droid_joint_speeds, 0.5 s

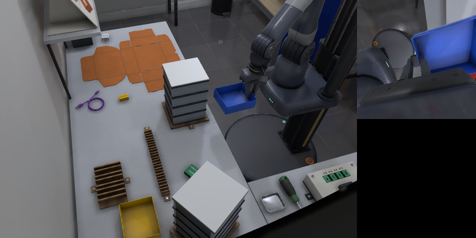R joints -27 10 116 1 51 110, 328 138 133, 4 4 -100, 99 10 5, 20. Torso joints 458. Base. Camera 828 901 969, -16 -64 -76, -97 25 -1

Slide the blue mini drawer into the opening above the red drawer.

[0.49, -0.13, 0.10, -0.08, -0.10, -0.23, 1.00, 0.000, 0.000, 0.000, 0.000]
